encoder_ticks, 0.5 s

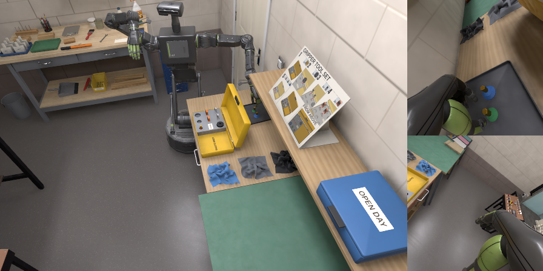R joints -17 134 60 103 -67 82 -131, 406 -212 505, 0 0 -100, 100 0 0, 96, tips 15 -12 123, 21 106 124, 4 106 125, -13 107 122, -28 104 102. L joints 99 84 -121 88 61 -40 51, 466 573 76, 0 1 -100, -88 -48 0, 19, tips 15 -23 124, 15 -71 125, 7 -43 74, -10 -40 66, -21 -39 60. Torso joints 423. Base. Camera 2005 266 1397, -68 -4 -73, 0 100 -6
1857,3574,2726,3217,1290,2985,553,96,15,-12,123,21,106,124,4,106,125,-13,107,122,-28,104,102,3176,3000,674,3053,2740,1593,2633,19,15,-23,124,15,-71,125,7,-43,74,-10,-40,66,-21,-39,60,423,0,0,2048

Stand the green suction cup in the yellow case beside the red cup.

1857,3574,2726,3217,1290,2985,553,96,15,-12,123,21,106,124,4,106,125,-13,107,122,-28,104,102,3170,2999,673,3054,2733,1598,2643,19,16,-23,124,15,-70,125,7,-43,74,-10,-40,66,-21,-39,60,423,0,0,2048
